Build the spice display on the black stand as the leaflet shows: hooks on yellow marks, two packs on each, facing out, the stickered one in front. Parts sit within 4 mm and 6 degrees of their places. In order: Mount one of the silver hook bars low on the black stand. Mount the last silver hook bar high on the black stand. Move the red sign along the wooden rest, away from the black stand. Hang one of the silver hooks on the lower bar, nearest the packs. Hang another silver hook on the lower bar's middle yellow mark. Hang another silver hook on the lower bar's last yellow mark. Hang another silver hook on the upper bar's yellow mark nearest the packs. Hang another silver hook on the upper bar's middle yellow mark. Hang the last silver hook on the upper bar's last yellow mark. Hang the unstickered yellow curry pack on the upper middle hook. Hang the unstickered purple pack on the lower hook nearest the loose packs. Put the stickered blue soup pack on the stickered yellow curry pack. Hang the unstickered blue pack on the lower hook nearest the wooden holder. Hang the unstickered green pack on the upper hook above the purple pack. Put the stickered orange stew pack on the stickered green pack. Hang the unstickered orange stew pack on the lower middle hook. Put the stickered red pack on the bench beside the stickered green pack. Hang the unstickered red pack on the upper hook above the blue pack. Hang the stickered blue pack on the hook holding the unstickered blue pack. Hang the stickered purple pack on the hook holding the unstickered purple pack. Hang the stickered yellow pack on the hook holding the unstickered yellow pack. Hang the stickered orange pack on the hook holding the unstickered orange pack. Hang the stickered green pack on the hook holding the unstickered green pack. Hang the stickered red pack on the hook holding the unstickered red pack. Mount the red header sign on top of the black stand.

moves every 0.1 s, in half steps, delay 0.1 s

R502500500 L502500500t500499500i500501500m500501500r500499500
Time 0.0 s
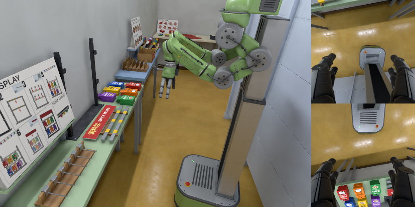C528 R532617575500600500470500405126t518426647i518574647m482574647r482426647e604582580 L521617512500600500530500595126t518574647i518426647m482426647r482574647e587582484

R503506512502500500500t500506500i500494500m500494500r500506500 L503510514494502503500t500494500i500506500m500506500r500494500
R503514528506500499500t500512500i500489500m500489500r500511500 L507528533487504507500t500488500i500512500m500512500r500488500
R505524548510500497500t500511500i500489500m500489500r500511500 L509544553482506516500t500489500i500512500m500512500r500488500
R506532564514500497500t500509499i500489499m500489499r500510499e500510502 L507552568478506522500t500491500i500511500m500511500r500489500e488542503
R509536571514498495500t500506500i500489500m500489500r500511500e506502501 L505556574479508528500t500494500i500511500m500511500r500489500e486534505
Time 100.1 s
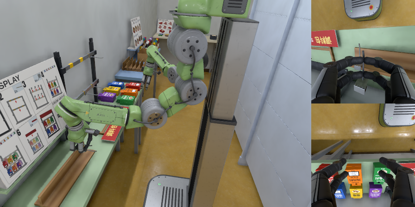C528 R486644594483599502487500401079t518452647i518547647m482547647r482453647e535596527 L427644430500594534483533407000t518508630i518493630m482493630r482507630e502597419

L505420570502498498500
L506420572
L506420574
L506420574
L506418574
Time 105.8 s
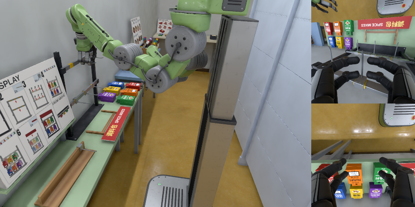C528 R486644594483599502487500401079t518452647i518547647m482547647r482453647e535596527 L415578509500593536489536407015t518515630i518485630m482485630r482515631e477555451

L570530418498482498500
Re498498502 L566538417498484498500e568556449
L551550416498488498500
L535564417497494496500
L519572417497500496500
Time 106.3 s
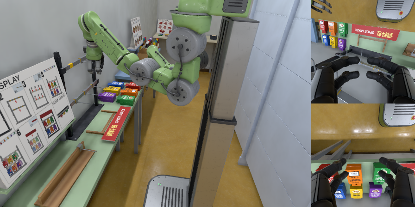C528 R486644594483599502487500401079t518452647i518547647m482547647r482453647e535596527 L430588489495593536502536407015t518515630i518485630m482485630r482515631e495569437

L507578418497504496500
L501582419498508498500
L500580421498510498500
L500580421498508498500
L498580424500508500500
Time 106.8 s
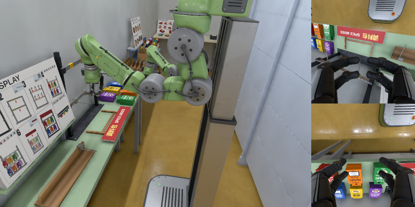C528 R486644594483599502487500401079t518452647i518547647m482547647r482453647e535596527 L431609468499594535498535406015t518515630i518485630m482485630r482515631e502581428

L498578424498508500500
L498578422498508500500
L498578424498508500500
L498580424498508500500
L498580424498508500500
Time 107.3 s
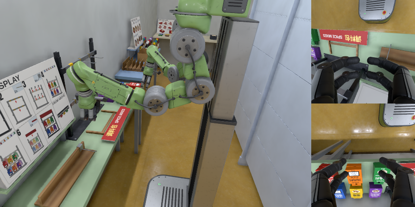C528 R486644594483599502487500401079t518452647i518547647m482547647r482453647e535596527 L430633445502594535490535407015t518515630i518485630m482485630r482515631e504592423

L496580428498506500500
L494584440498506502500
L490586453498504502500
L490572473
L490550489
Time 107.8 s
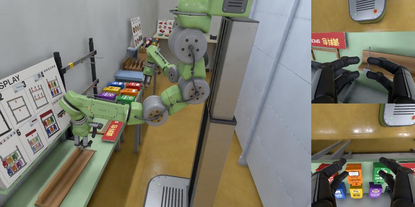C528 R486644594483599502487500401079t518452647i518547647m482547647r482453647e535596527 L429653431504594535486535407015t518516630i518485630m482485630r482515631e502599419

L496524499498500502500
hold
Re498508502 Le498516500
hold
L500498500
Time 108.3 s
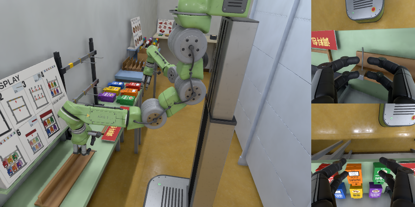C528 R486644594483599502487500401079t518452647i518547647m482547647r482453647e535597527 L428658431503594534485534407015t518515630i518485630m482485630r482515631e502602419

L500502500
L501514506
L504526512500502500500
L504530514
L502530512500502500500
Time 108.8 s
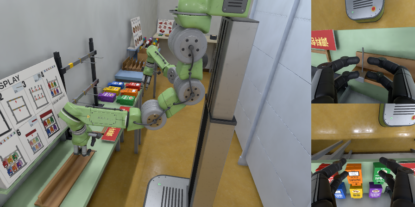C528 R486644594483599502487500401079t518452647i518547647m482547647r482453647e535597527 L428662433504594534484534407015t518515630i518485630m482485630r482515631e502603420

L501524508
L503518506
L503510504
L502502502
hold
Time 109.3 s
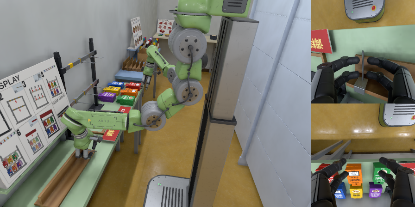C528 R486644594483599502487500401079t518452647i518547647m482547647r482453647e535597527 L428667435504594534484534407015t518515630i518485630m482485630r482515631e502604420

Lt500497500i500502500m500502500r500497500
Lt500494500i500504500m500505500r500495500
hold
Li500504500m500505500r500495500
Lt500497500i500504500m500505500r500495500
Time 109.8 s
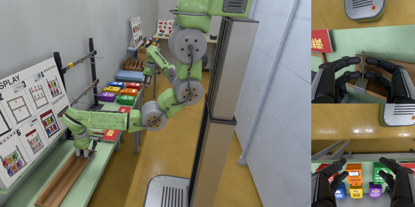C528 R486644594483599502487500401079t518452647i518547647m482547647r482453647e535597527 L428667435504594534484534407006t518510630i518488630m482489630r482511631e502604420

Li500504500m500505500r500495500
Lt500497500i500504500m500505500r500495500
Lt500497501i500505501m500499500r500500499
Lt500500499i500502499m500503498r500497498
Lt500498498i500504497m500506496r500494496
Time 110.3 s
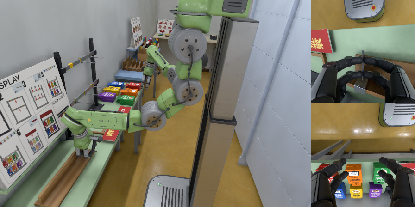C528 R486644594483599502487500401079t518452647i518547647m482547647r482453647e535597527 L428666434504594534484534407000t518507631i518492631m482492631r482508631e502604420

hold
L502496500501500504500i500504497
L502488500501500508500i500505496m500506497r500493497
L502472500t500497498i500506496m500507496r500492496e512504500
L502456500501500504500i500507496m500508496e504498499
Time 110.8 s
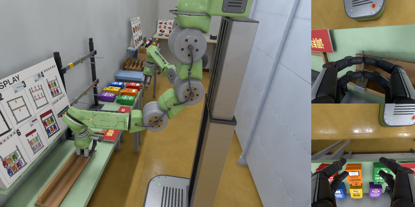C528 R486644594483599502487500401079t518452647i518547647m482547647r482453647e535597527 L428664435501594534483534407000t518507630i518493630m482492631r482507631e504604420

L502456500t500496497i500508495m500509495r500491495e500492500
L500464500r500490494e496492499
L500480498t500495497i500509494m500510494r500489494
Lt500494496i500510493m500511493r500488493
hold
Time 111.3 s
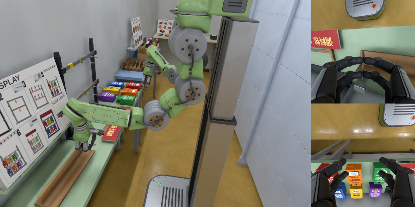C528 R486644594483599502487500401079t518452647i518547647m482547647r482453647e535597527 L428657434500594534483534407000t518507630i518493630m482492631r482507631e504603420

Lt500493496i500512493m500513492r500487492
L502496502
L503478510t500492495i500513491m500514491r500486491
L505456520
L503434536
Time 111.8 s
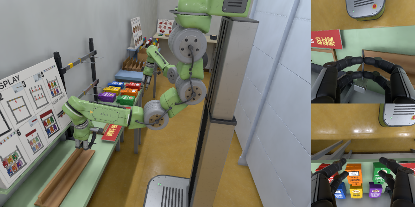C528 R486644594483599502487500401079t518452647i518547647m482547647r482453647e535597527 L428652437500594534483534407000t518507630i518493630m482493631r482507631e504602421

L504420548
L504414558502500498500
L502414562
L503416564502498498500
L503414566
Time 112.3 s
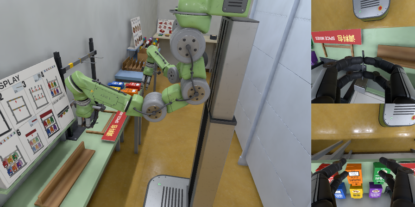C528 R486644594483599502487500401079t518452647i518547647m482547647r482453647e535597527 L428630452500594534484534407000t518507630i518493630m482493631r482507631e502593424

L503414564
L500414563
L494414561500500498500
L488414558
L481410555502498498500
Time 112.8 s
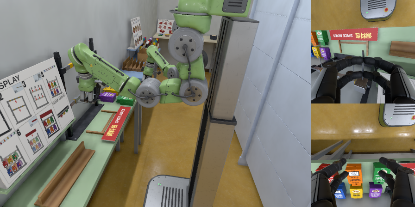C528 R486644594483599502487500401079t518452647i518547647m482547647r482453647e535597527 L427608469501594534484533407000t518507630i518493630m482493631r482507631e495579430

L477412552
L470412548
L464412545
L461416540500498500500
L460424536
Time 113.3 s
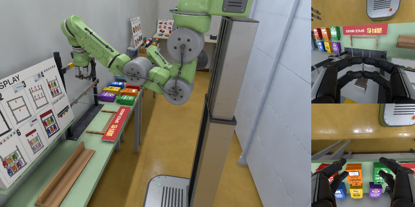C528 R486644594483599502487500401079t518452647i518547647m482547647r482453647e535597527 L418585482502594534486534407000t518507630i518493630m482493631r482507631e482560438

L467438527502498500500
L478458515
L489478506
hold
hold
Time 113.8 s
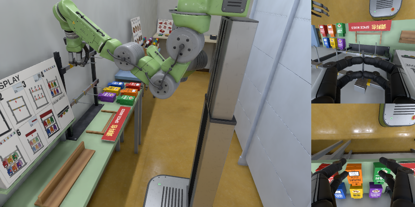C528 R486644594483599502487500401079t518452647i518547647m482547647r482453647e535597527 L412576486502594534487534407000t518507630i518493630m482493631r482507631e476551441

hold
hold
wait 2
L503500496
L503500496
hold
